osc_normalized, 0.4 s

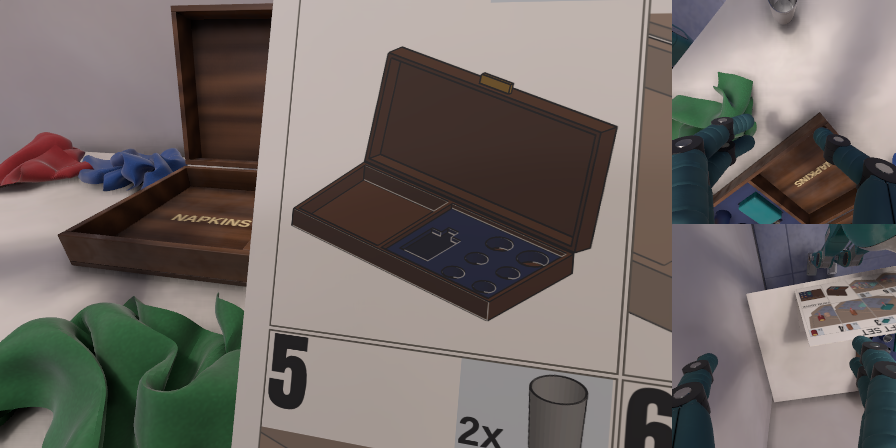R 310 -393 476, 0 0 -100, 0 100 0, 126, tips 0 -75 146, 12 74 147, -12 74 147. L 321 330 135, 0 0 -100, 61 79 0, 57, tips 0 38 146, 12 -37 147, -12 -37 146. Base. Head 17 29. Camera 195 27 204, 84 26 -48, 30 -96 0

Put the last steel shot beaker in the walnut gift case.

[0.000, 0.000, 0.000, 0.000, 0.000, 0.000, -1.00, 0.000, 0.000, 0.000, 0.000, 0.000, 0.000, 0.000, 0.000, 0.000, -0.435, 0.321, -0.010, 0.000, 0.000, 0.000, 0.08, 0.000, 0.000, 0.000, 0.000, 0.000, 0.000, 0.000, 0.000, 0.000, 0.000, 0.000, 0.000, 0.000, 0.000]
